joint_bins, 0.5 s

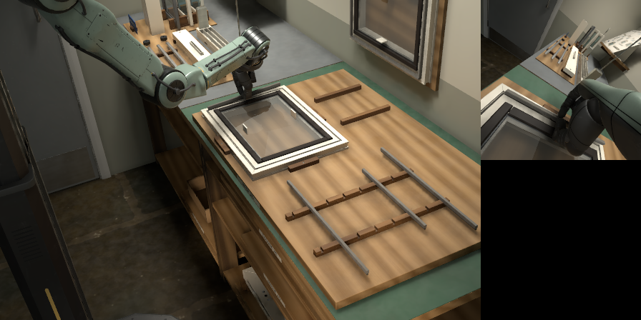R joints -25 28 66 32 -76 -64, 593 358 60, 2 -2 -100, 8 100 -2, 0, tips 22 44 129, 25 65 131, 8 54 76, -13 51 67. Torso joints 779. Base. Camera 39 -1225 979, 25 78 -57, 92 -37 -10

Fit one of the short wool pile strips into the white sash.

129 129 122 129 131 127 0 128 128 128 128 128 128 128 128 128 128 128 128 128 128 128 128
